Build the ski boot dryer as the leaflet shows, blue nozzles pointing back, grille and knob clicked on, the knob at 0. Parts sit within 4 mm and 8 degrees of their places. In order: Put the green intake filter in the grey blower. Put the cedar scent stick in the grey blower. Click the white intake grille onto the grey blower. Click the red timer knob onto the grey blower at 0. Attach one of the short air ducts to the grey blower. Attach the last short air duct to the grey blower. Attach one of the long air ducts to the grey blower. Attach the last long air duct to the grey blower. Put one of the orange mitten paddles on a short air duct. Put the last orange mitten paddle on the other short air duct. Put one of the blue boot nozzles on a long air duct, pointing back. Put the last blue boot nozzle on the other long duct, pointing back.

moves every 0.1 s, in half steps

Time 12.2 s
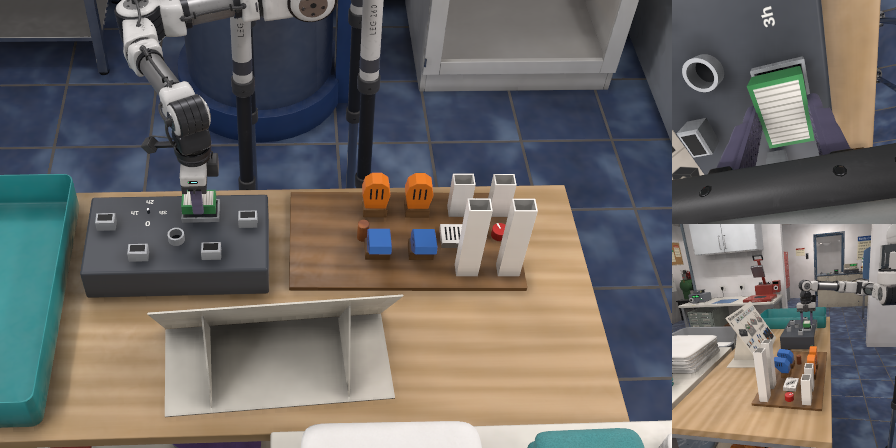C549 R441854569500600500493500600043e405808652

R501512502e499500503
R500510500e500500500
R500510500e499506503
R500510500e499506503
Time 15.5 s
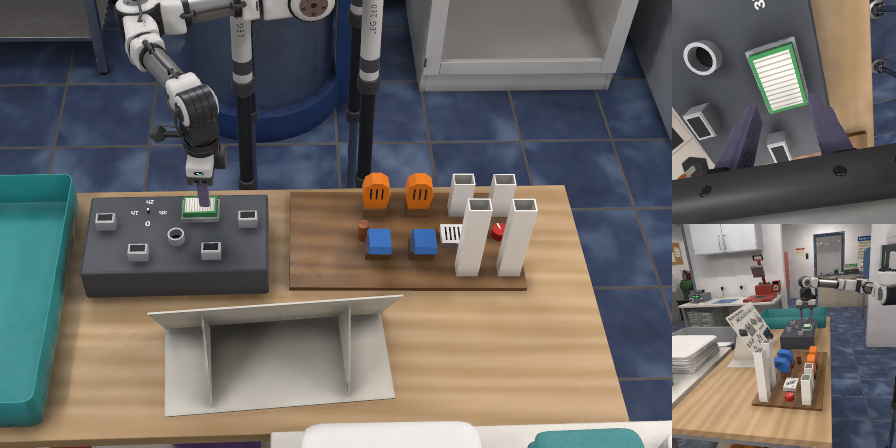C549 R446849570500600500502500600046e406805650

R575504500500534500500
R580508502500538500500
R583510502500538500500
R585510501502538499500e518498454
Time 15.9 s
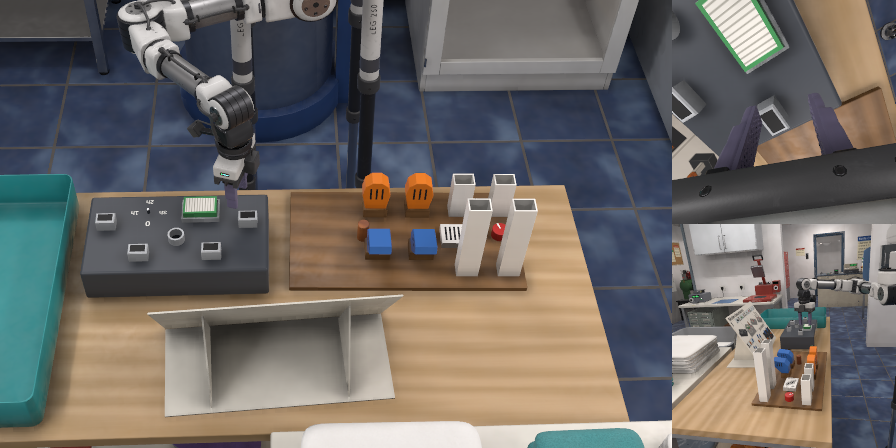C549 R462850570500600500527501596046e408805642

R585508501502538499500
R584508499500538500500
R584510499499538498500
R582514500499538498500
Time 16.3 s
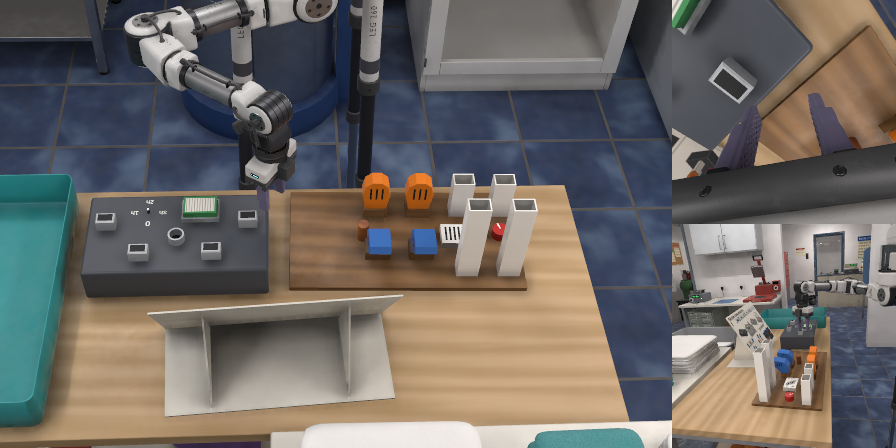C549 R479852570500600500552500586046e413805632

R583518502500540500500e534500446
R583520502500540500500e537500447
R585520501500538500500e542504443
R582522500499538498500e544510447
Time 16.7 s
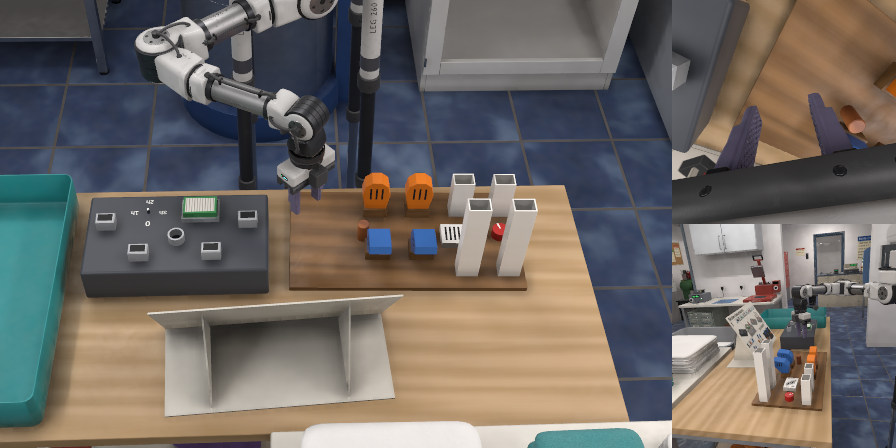C549 R496856571500600500573500568046e421805621

R582520500499538498500e547512447
R582518500499538498500e548508449
R583522502500538500500e555512446
R578522501500536500500e554512452
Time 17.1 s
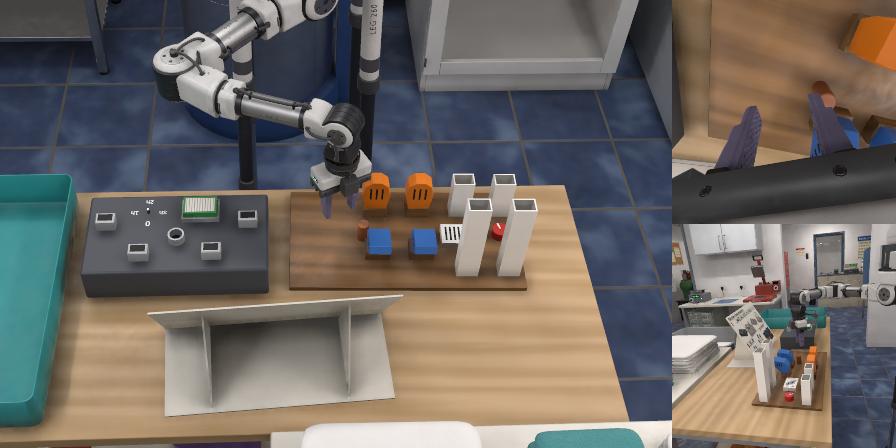C549 R512860571500600500589501546046e431808610

R562520499500528500500e545512463
R542522501499520498500e532510476
R526518499499512498500
R517516501502508499500
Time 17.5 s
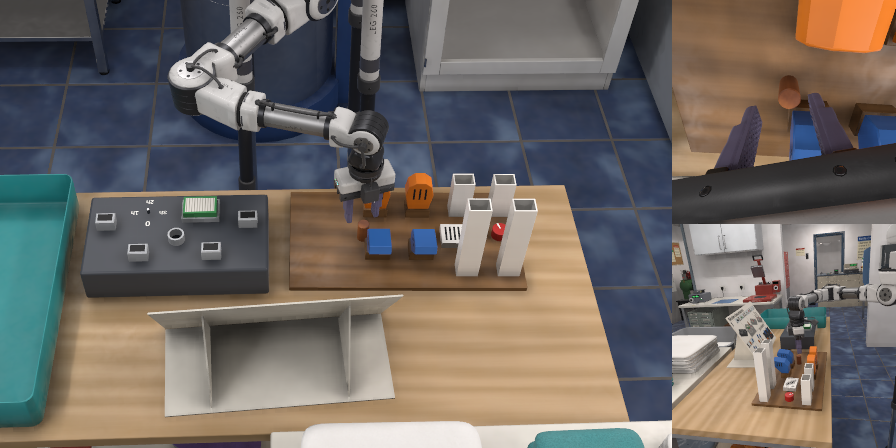C549 R522864571500600500595500532046e438809604

hold
R503504501
hold
hold
R499514498
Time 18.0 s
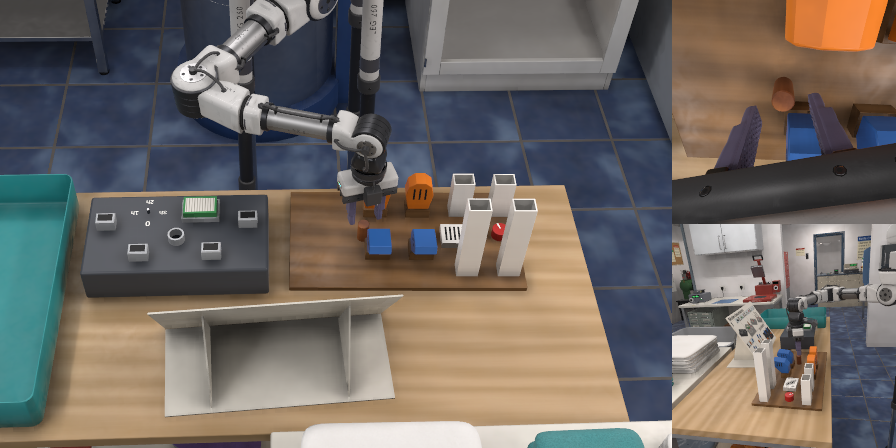C549 R524865571500600501595500530046e439810603

R499528498
R499540498
R500540500
R500534500497500499500
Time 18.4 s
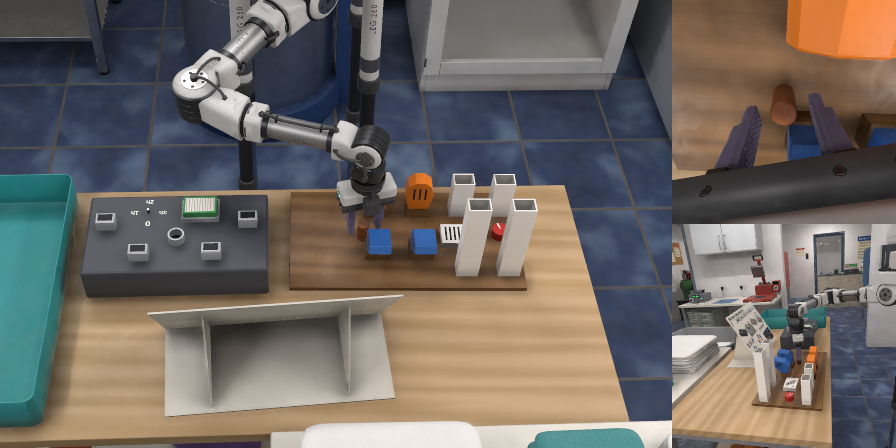C549 R523873571500600501595500530046e439814604

R500524500
R500512500
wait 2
R500500500500500500460
R500500500500500500460
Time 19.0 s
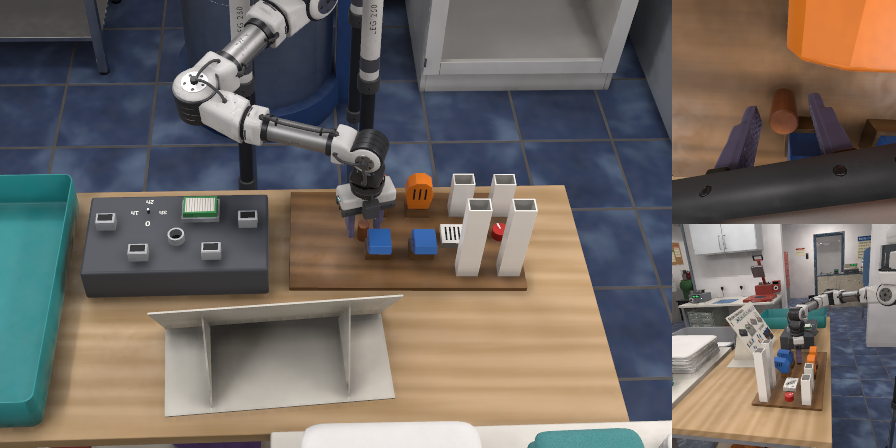C549 R523875571500600500595500530046e439816604

R500500500500500500460
hold
R500500500500500500468
hold
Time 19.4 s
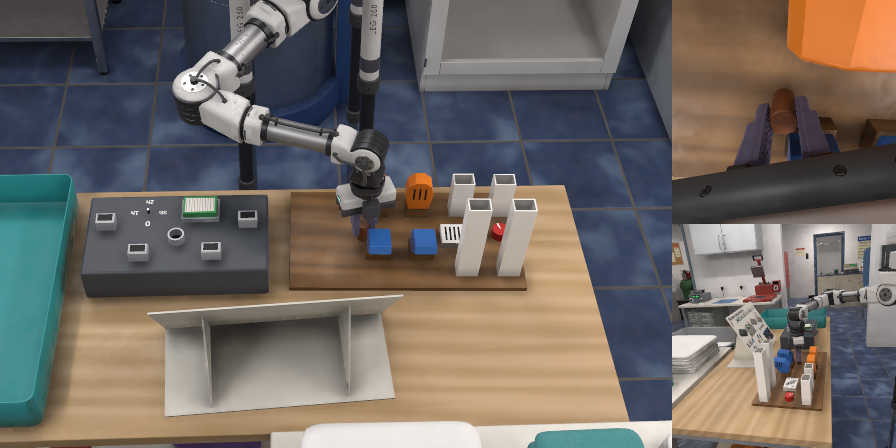C549 R523875571500600500595500530022e439816604

hold
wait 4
R500476500e502482496
R500452500e499468496
R500422500e501460494
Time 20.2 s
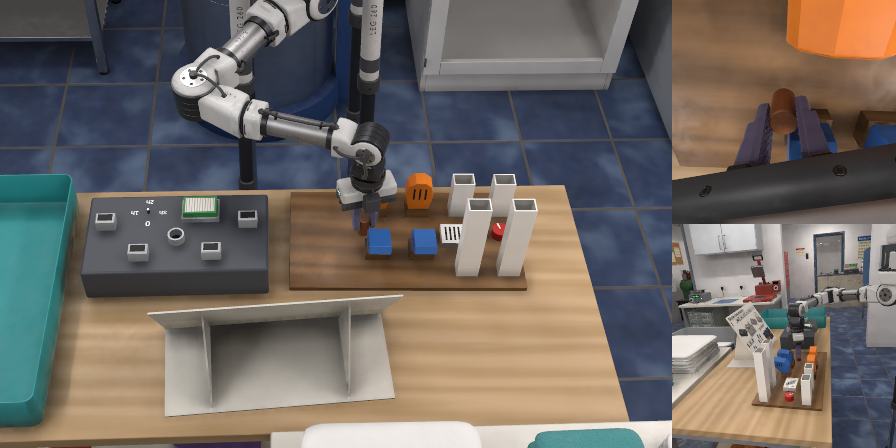C549 R523869571500600499595500530022e439813604

R500406500e498456497
R497394499e504448495
R494398499e502446496
R491424497e498460501
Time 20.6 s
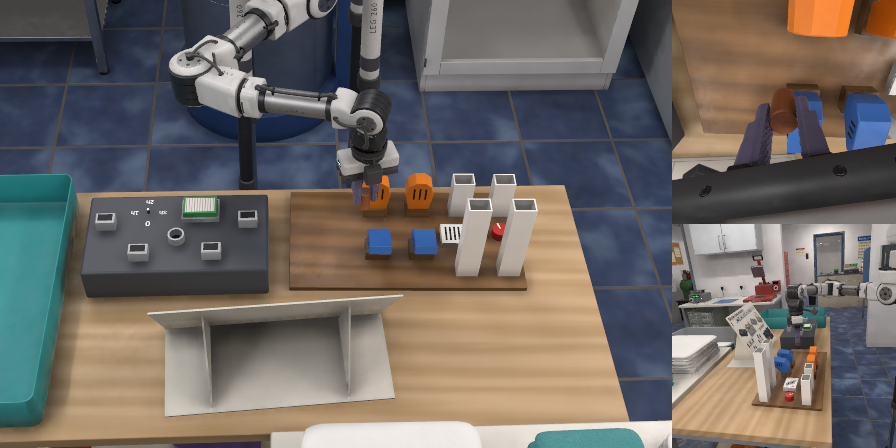C549 R523849571500600499595500530022e439803603

R485454496e490480507
R468476492e479488516
R447486490
R421494486
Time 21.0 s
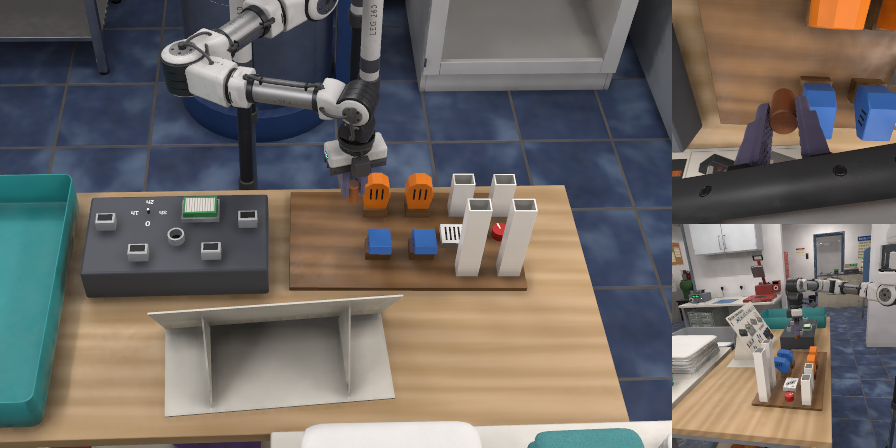C549 R515844569500600499595500530022e435800606

R400494480
R389498478e441508559
R386500477e445502561
R386500477e448480563
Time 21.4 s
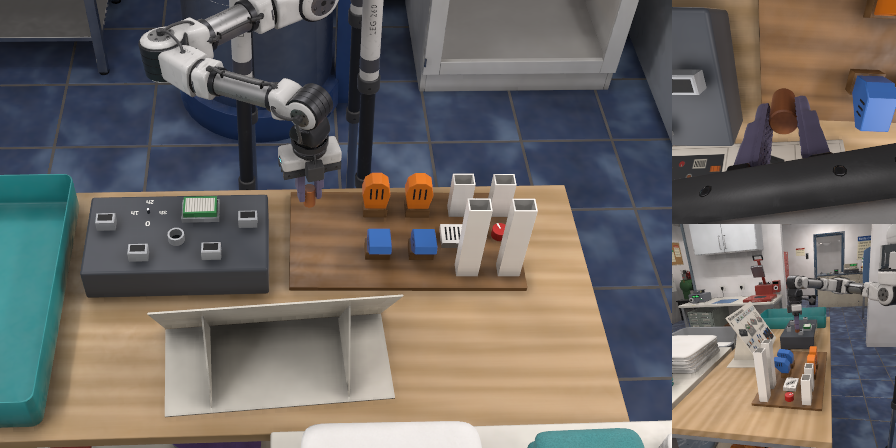C549 R493843565501600500595500530022e423801618

R386500477e456468561
R386498477e463474556
R388498476e468494550
R386498477e474502544
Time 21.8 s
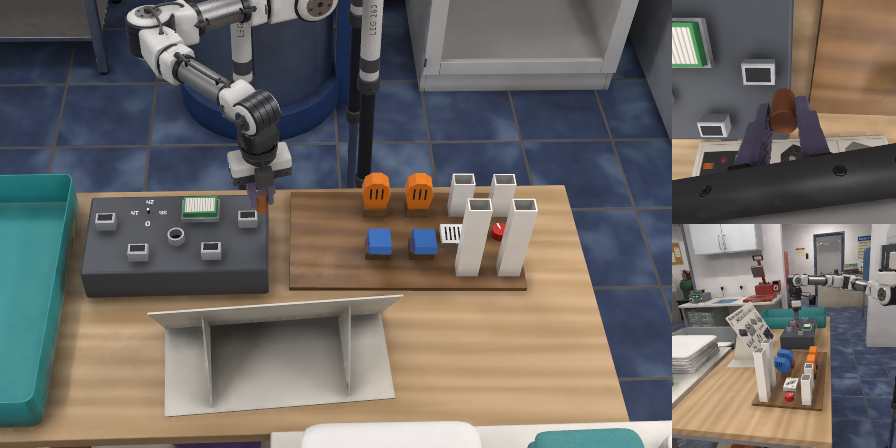C549 R470843560501600500595499530022e415797630

R387498479e478504539
R387498479e482504534
R388500476e486500529
R388502476e490500521
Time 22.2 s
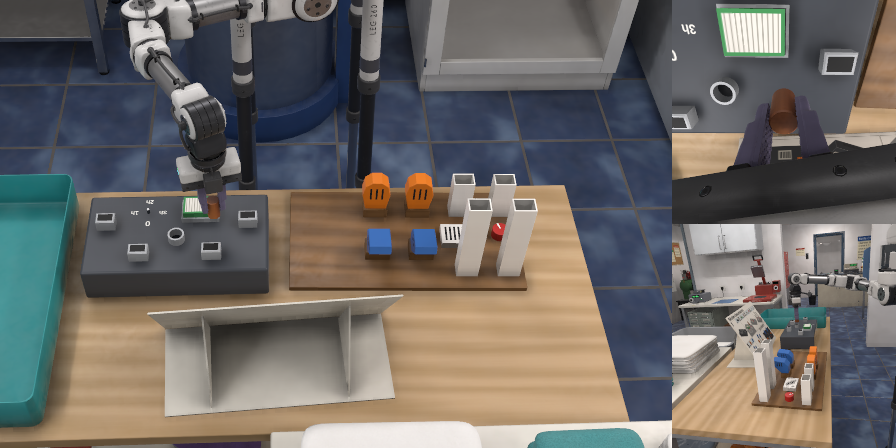C549 R447843555501600500595499530022e411798637

R392502479e493500514
R418504485e496504508
R448510491e498504504
R475516495
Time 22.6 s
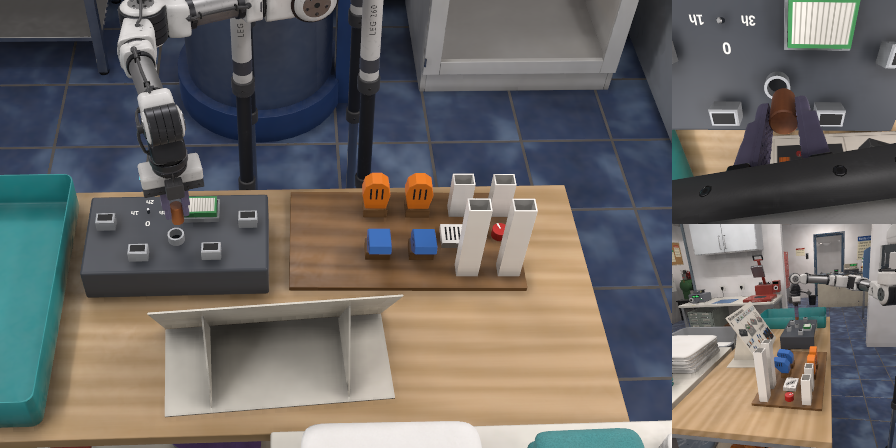C549 R432844552501600499595500530022e410799639

R488518496
R493518497
R494520499
R497514499
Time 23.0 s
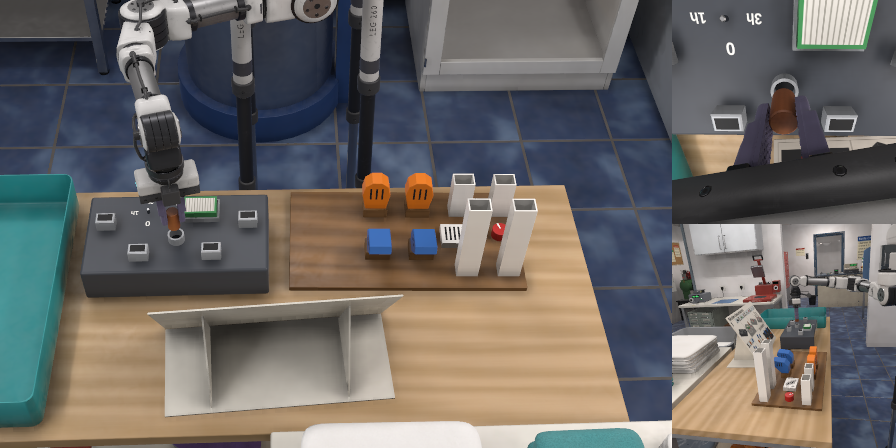C549 R430848552500600499595500530022e409801639

hold
hold
hold
R500502500
R500506500
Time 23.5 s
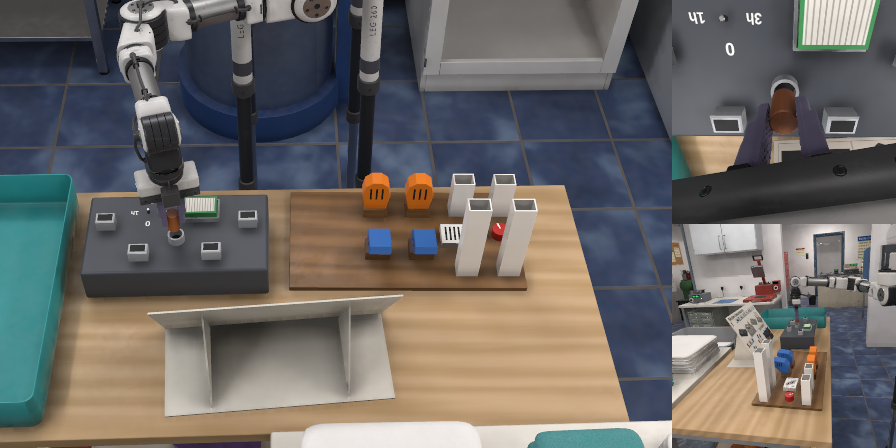C549 R431848552500600499595500530022e409801639

R501510502
R503512501
R502512499
R502512499499500498500
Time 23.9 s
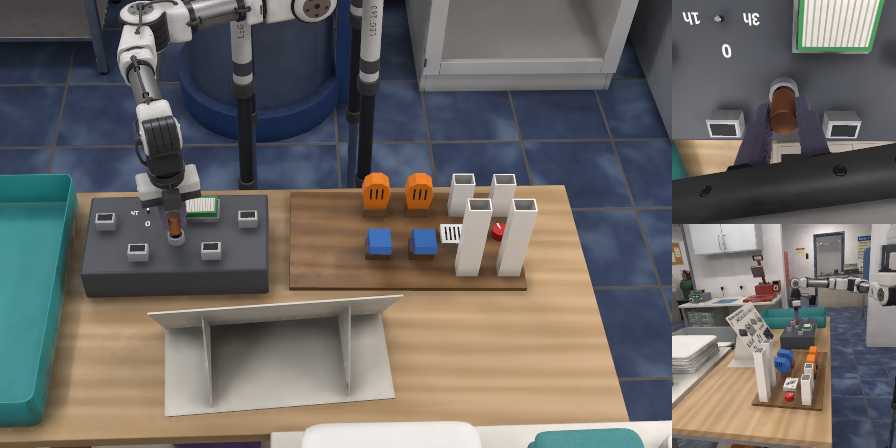C549 R431851551500600499595500530022e409802639

R500510500
R500510500
R500510500
R502512499
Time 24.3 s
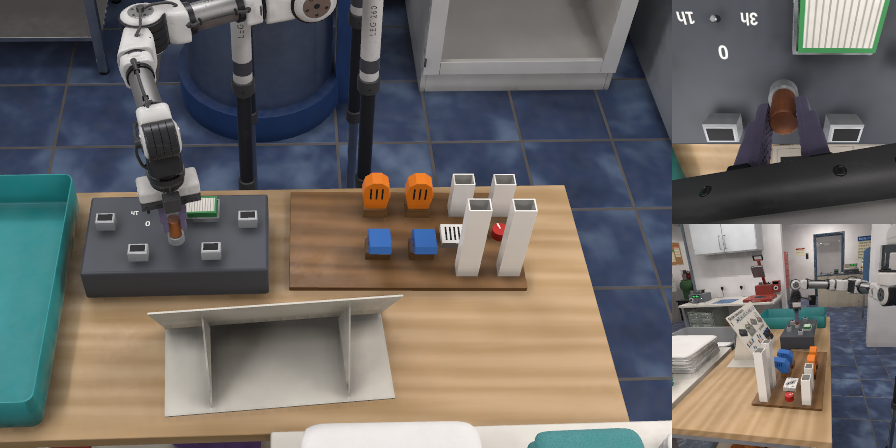C549 R431853551501600499595499530022e409804640

R500512500
R500516500
R500512500
R501510502
